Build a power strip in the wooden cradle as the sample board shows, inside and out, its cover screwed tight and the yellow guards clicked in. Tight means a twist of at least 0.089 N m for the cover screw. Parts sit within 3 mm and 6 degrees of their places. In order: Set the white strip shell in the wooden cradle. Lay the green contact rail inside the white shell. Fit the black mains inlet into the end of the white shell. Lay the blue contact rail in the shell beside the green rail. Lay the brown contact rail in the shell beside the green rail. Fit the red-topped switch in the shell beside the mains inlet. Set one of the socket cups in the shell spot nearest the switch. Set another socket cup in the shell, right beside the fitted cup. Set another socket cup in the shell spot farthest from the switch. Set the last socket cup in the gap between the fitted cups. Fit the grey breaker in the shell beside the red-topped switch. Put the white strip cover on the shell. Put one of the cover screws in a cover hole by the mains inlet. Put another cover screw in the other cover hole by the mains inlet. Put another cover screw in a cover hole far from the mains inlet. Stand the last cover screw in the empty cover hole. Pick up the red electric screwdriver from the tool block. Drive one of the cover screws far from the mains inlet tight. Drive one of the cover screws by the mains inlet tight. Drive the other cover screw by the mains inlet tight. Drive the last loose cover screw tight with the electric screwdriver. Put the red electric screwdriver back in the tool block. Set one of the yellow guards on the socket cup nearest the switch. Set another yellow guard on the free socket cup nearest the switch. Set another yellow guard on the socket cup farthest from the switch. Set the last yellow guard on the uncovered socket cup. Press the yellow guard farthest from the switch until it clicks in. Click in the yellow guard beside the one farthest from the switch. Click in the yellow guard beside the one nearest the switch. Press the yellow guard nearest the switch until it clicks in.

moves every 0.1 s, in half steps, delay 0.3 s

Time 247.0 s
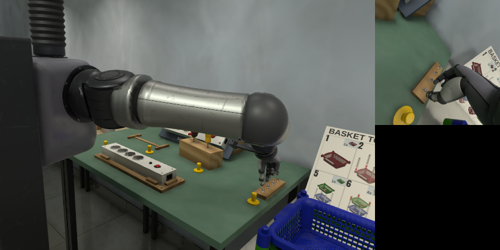C515 R566595448500600500566500575011t512522605i513556606m505537562r491534555e531525362

Rt500506499i501493499
Rt501504498i501495498
Rm500500499r500500499
Rm500500498
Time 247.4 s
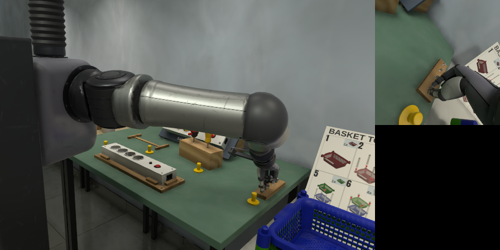C515 R566600448500600500567500575001t512529605i513548606m505537562r491534555e532525364

Rt500503499i500497499r500500498
hold
hold
R495474502500498500500
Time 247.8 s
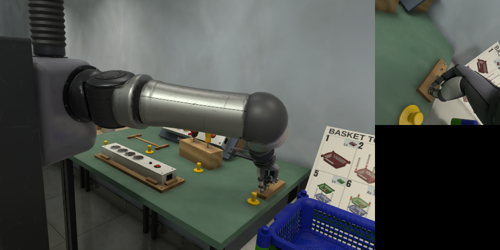C515 R566600448500600500567500574000t513529604i514547606m505537561r491534554e532525364

R485450504500492500500
R465430508500474500500
R444426512500456500500
R425438516500440500500
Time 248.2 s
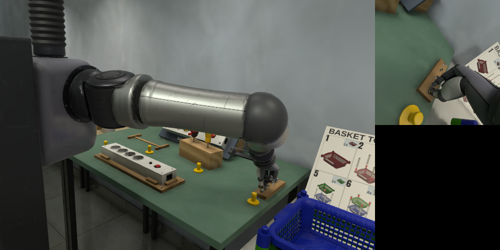C515 R566600448500600500567500575000t513529604i513547606m505537560r491534553e532525364

R412452519500434500500
R405468520500430500500
R403480520500428500500
R405488520502426501500
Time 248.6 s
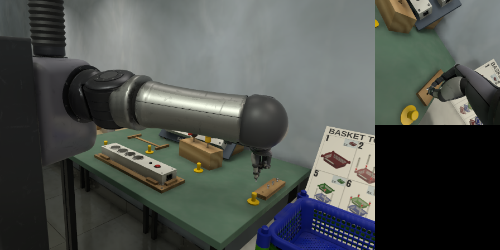C515 R560590449500600500554500584000t513529604i513547606m505537560r491534553e530525358

R405494520501424503500
R407498521499424502500
R407500521500424500500
R407500521500426500500
